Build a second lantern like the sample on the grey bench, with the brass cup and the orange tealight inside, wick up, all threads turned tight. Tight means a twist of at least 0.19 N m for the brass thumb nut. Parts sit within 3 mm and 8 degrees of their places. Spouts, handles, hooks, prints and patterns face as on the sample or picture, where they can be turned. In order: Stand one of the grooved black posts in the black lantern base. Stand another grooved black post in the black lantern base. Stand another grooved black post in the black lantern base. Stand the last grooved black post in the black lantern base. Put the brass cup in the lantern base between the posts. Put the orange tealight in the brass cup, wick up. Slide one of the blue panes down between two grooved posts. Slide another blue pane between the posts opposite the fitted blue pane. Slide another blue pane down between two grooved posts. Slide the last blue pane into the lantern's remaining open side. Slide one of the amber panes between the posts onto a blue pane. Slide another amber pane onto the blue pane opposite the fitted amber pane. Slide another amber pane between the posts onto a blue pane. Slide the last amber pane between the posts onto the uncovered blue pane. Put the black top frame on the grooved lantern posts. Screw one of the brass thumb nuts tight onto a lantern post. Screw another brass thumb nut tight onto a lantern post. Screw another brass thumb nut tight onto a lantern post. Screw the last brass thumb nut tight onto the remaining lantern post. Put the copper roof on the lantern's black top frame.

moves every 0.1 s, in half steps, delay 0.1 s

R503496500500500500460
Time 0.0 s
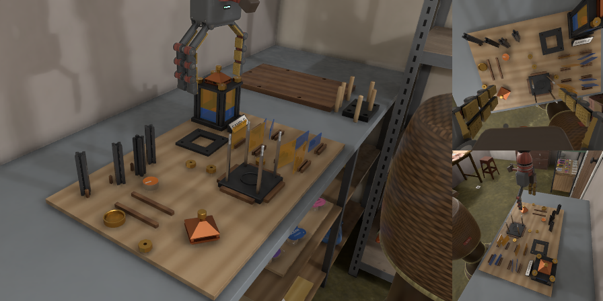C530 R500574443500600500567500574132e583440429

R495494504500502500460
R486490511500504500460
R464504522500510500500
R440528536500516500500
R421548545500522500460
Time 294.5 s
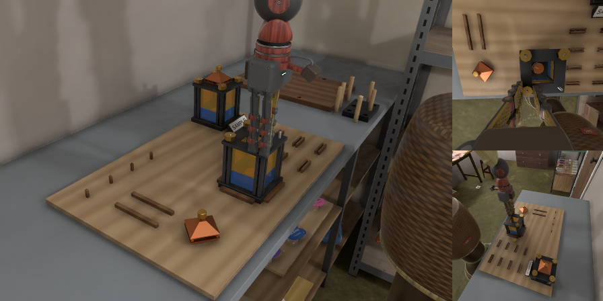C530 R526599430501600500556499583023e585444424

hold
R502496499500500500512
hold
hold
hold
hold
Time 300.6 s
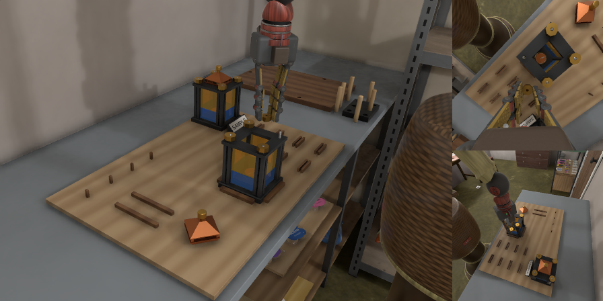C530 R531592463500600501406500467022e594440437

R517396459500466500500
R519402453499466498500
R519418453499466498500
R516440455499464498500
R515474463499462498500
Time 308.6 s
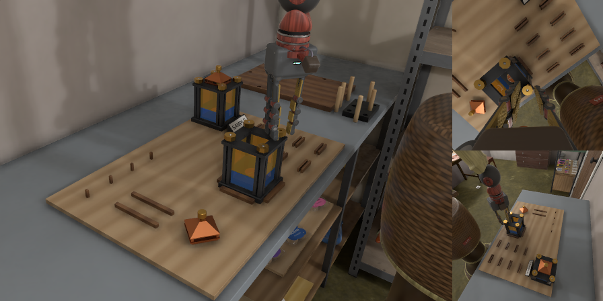C530 R538598446500600501585500553033e593441431

R503496500500384500500
R501498502500384500500
R501498502500382500500
R501498502500382500500
R503496500500384500500
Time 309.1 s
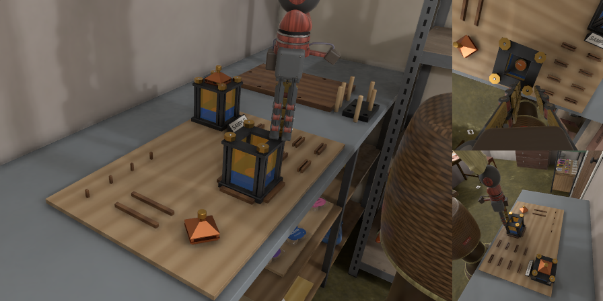C530 R538598446500600500497500600033e593441432

R503496500500384500500
R503496500500384500500
R503496500500384500500
R503498500500384500500
R503498500500382500500
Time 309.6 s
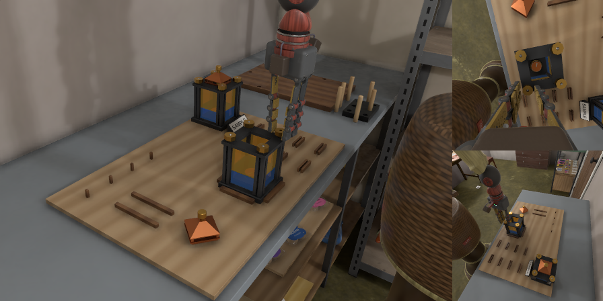C530 R538598446500600500413500550033e592441432

R503498500500382500500
R502496499500384500500
R503496498500384500500
R504496499500390500483
R504496499500420500500
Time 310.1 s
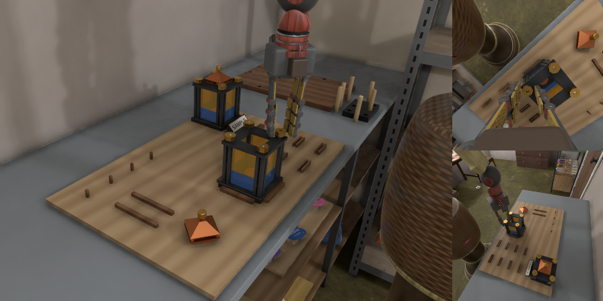C530 R538598446501600500412501452033e592441432

R503496500500454500500
R503498500498480501500
hold
hold
R503496500500508500500
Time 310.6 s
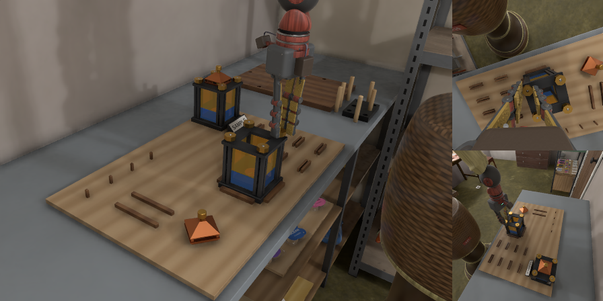C530 R538598446500600500425500434023e592441432

R503498500500548500500
R503498500500590500490
R503498500500612500500
R503498500502616499500
R503498500502618499500
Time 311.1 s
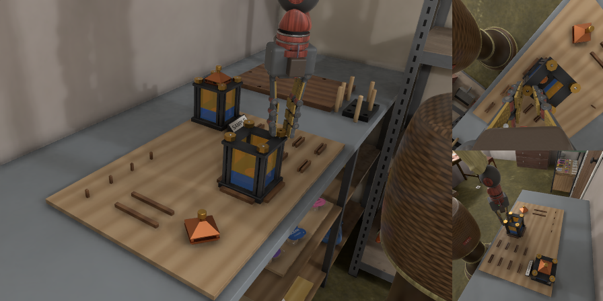C530 R537598446500600500400500501023e592441432

R503498500500618500500
R503498500500618500500
R503498500500618500500
R503498500500618500500
R503498500500620500500
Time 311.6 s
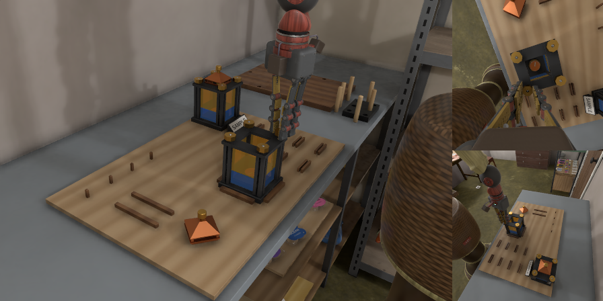C530 R537598446500600500450500587023e592441432

R504498499500620500500
R504498499500618500500
R504498499500618500500
R504496499500618500500
R504496499500618500500
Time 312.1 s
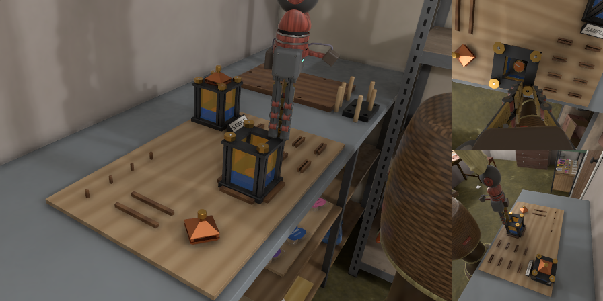C530 R537598446500600500550500587023e592441432

R504498499500618500500
R504498499500618500500
R504498499500618500500
R504498499500618500500
R504496499500618500500
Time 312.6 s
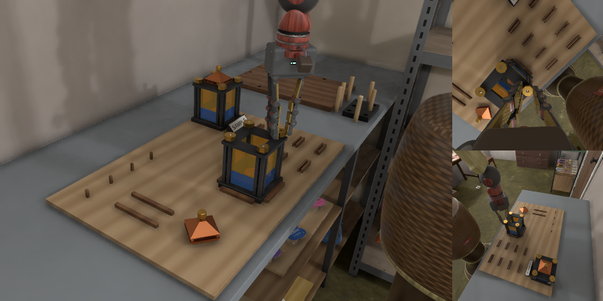C530 R537598446500600500600500501023e592441432

R504498499500618500500
R504498499500618500500
R503498500500618500500
R503498500500618500500
R503498500500618500500
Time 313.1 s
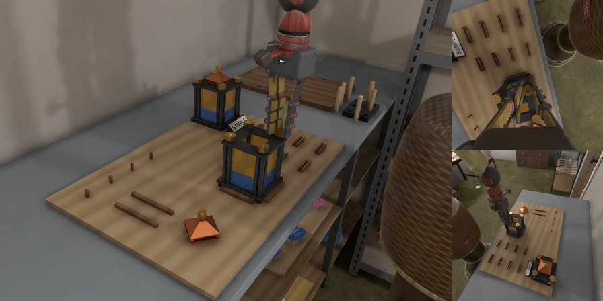C530 R538598446500600500551500414023e592441432

R503496500500612500510
R503496500500576500500
R503496500500534500500
R503496500500508500500
hold
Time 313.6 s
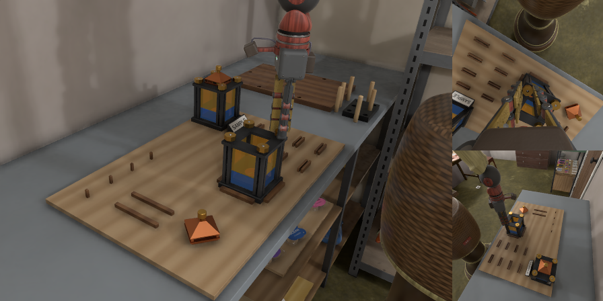C530 R538598446500600500498500400031e592441432

hold
hold
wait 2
R503498500500454500500
R503498500500408500500
R503498500500384500500
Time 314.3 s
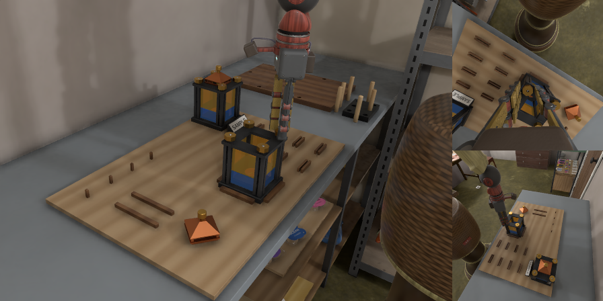C530 R538598446500600500518500402033e592441432

R504496499500382500500
R504496499500382500500
R503496500500382500500
R503496500500382500500
R503498500500382500500
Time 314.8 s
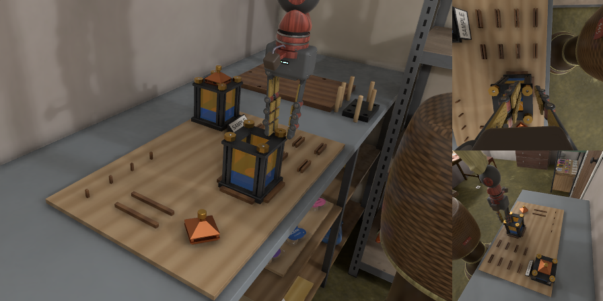C530 R538598446500600501594500466033e592441432

R503498500500382500500
R503498500499382498500
R503496500499382498500
R503496500500382500500
R503496500498382501500
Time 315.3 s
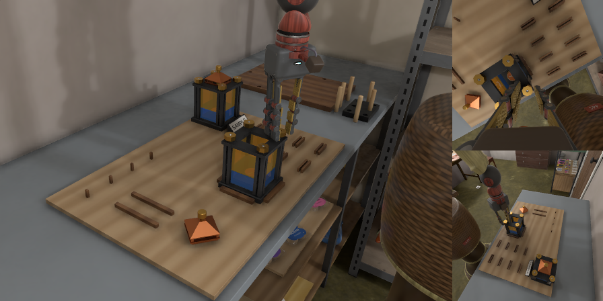C530 R538599446501600500577499564033e592441432

R503496500500382500500
R503496500500382500500
R502496499500382500500
R502498499500382500500
R503498500500382500500
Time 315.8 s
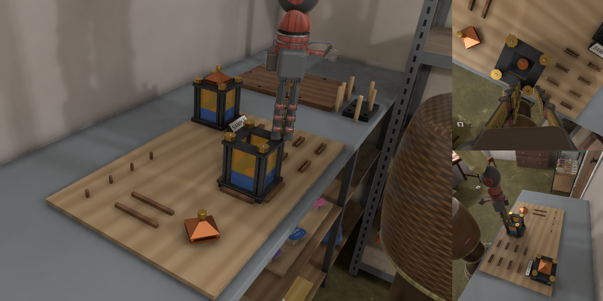C530 R537598446500600500483500599033e592441432

R503498500500382500500
R503496500500382500500
R503496500500382500500
R503496500500382500500
R503496500498382501500
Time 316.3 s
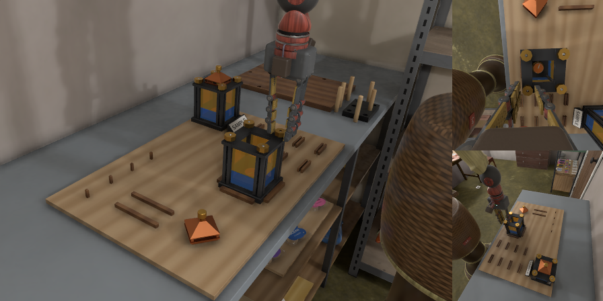C530 R537598446500600501406500535033e592441432

R503496500498382501500
R503496500500382500500
R503498500500388500483
R503498500500418500500
R503496500500454500500
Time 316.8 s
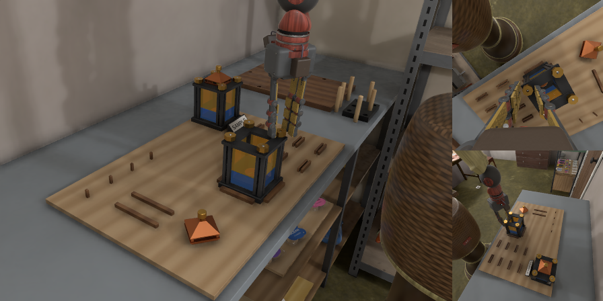C530 R537599446500600500420500440033e592441432

R504496499500482500500
hold
hold
R503496500500506500500
R503496500501542502500
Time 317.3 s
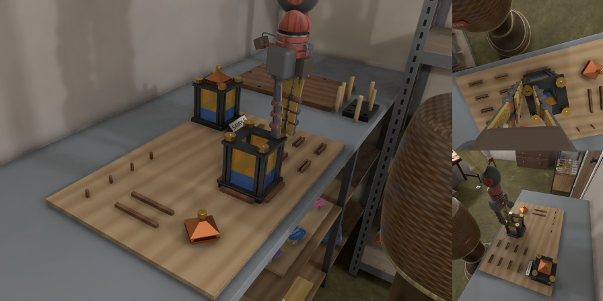C530 R538598446501600500428501430023e592441432

R503496500501584502500
R503496500500606500490
R503496500500610500500
R503496500500612500500
R503496500500612500500
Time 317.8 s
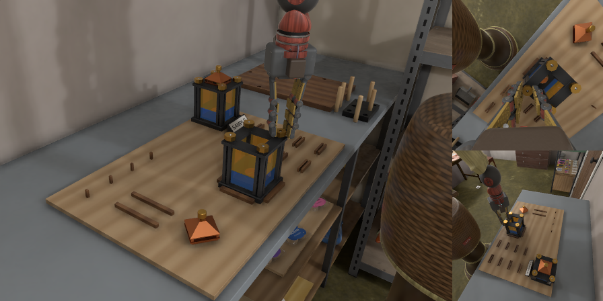C530 R537598446500600500400500500023e592441432

R503496500500610500500
R504496502500610500500
R504496502500612500500
R504496502501612502500
R506496501501610502500
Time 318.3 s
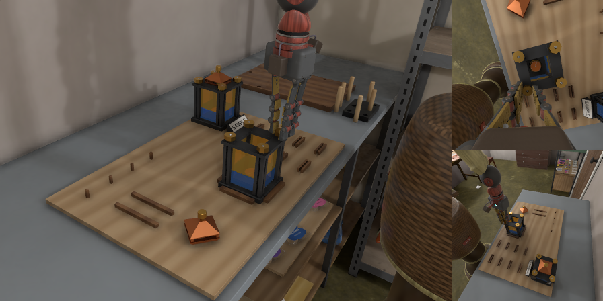C530 R537599446500600500444500583023e592441432

R504496499500610500500
R504496499500612500500
R504496499500612500500
R504496499500610500500
R504496499500610500500
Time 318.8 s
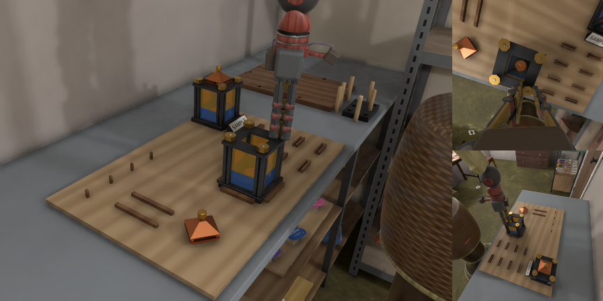C530 R537599446500600500538500593023e592441432

R504496499500612500500
R504496499500612500500
R504496499500612500500
R504496499500610500500
R504496499500610500500
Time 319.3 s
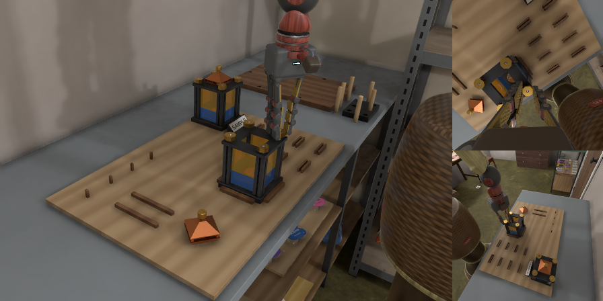C530 R537599446500600500598500520023e592441432

R504496499500612500500
R504496499500612500500
R504496499500610500500
R502496499500610500500
R502496499500612500500
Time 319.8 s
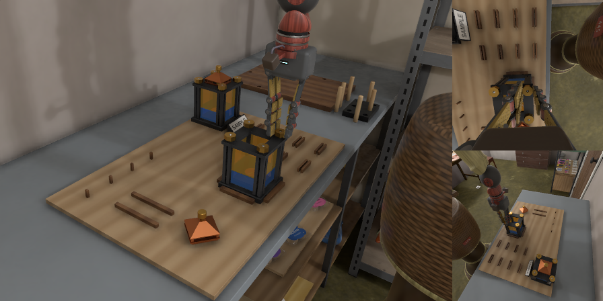C530 R538599446500600500572500430023e592441432

R502496499500612500500
R502496499500604500510
R503496500500570500500
R503496500500532500500
R503496500500510500500
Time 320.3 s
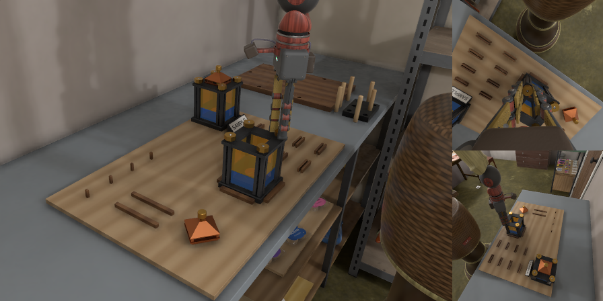C530 R538599446500600500500500400024e592441432

hold
R503498500
hold
hold
hold
R503496500500456500500
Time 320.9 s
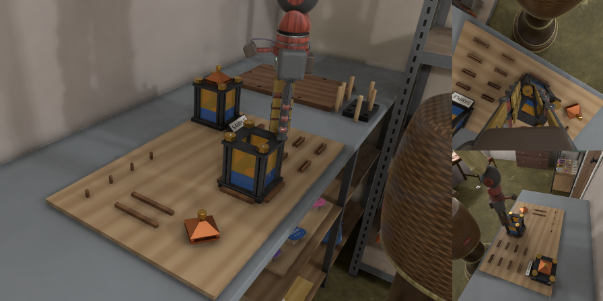C530 R537599446500600500498500400033e592441432

R503496500500412500500
R503496500500392500500
R504498499500392500500
R504498499500390500500
R503496500498390501500
